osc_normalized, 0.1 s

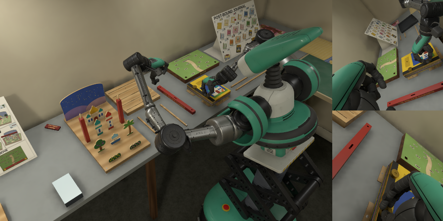R 427 16 52, 1 1 -100, 99 -10 1, 3, tips 12 40 122, 22 51 121, 6 64 125, -10 43 56, -22 41 51. L 484 286 262, 7 -25 -97, -23 94 -26, 20, tips 17 -22 107, 17 -71 107, 7 -43 75, -9 -40 66, -21 -39 59. Base. Camera -288 914 992, 56 -47 -68, -65 -76 0

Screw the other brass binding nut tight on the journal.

[0.000, 0.000, 0.000, 0.000, 0.000, 0.000, 0.99, -0.007, -0.048, 0.022, 0.006, 0.026, 0.003, 0.005, 0.028, 0.009, 0.000, 0.001, 0.007, -0.002, 0.000, 0.007, 0.000, 0.000, 0.000, 0.000, 0.000, 0.000, 0.57, 0.000, 0.000, 0.000, 0.000, 0.000, 0.000, 0.000, 0.000, 0.000, 0.000, 0.000, 0.000, 0.000, 0.000, 0.000, 0.000, 0.000, 0.000]
